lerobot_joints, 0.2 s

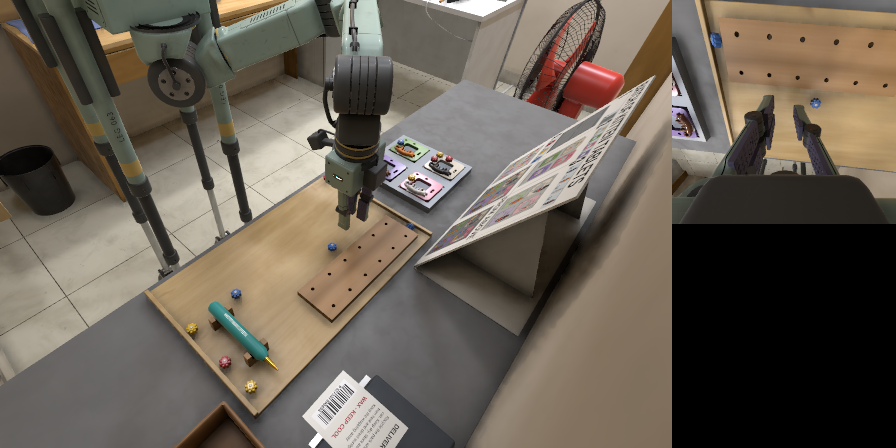R joints -57 111 86 102 -111 -95 -54, 697 44 68, -6 7 -100, 14 -99 -8, 24. Torso joints 571. Base. Camera 996 -302 520, -48 50 -72, 70 72 3
{"j1.pos": -57.2, "j2.pos": 111.1, "j3.pos": 85.5, "j4.pos": 102.3, "j5.pos": -111.2, "j6.pos": -94.8, "j7.pos": -53.9, "grip.pos": 20, "t1.pos": 571.4, "forward.pos": 0.0, "left.pos": 0.0, "turn_left.pos": 0.0}

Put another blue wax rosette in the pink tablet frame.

{"j1.pos": -55.5, "j2.pos": 108.2, "j3.pos": 83.5, "j4.pos": 104.8, "j5.pos": -109.1, "j6.pos": -92.6, "j7.pos": -68.7, "grip.pos": 20, "t1.pos": 570.3, "forward.pos": 0.0, "left.pos": 0.0, "turn_left.pos": 0.0}
